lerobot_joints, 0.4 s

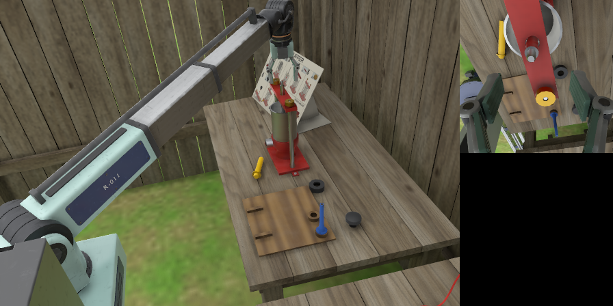R joints 49 100 233 233 0 -100 142, 645 -692 338, 0 0 -100, -20 -98 0, 70. Torso joints 656. Base. Camera -569 -367 936, 82 -7 -57, -17 -98 -13
{"j1.pos": 49.3, "j2.pos": 100.4, "j3.pos": 233.4, "j4.pos": 233.4, "j5.pos": 0.1, "j6.pos": -100.2, "j7.pos": 142.0, "grip.pos": 73, "t1.pos": 656.4, "forward.pos": 0.0, "left.pos": 0.0, "turn_left.pos": 0.0}

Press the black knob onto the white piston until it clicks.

{"j1.pos": 55.6, "j2.pos": 100.1, "j3.pos": 201.2, "j4.pos": 201.3, "j5.pos": 0.2, "j6.pos": -100.4, "j7.pos": 139.6, "grip.pos": 73, "t1.pos": 656.4, "forward.pos": 0.1, "left.pos": 0.0, "turn_left.pos": 0.0}
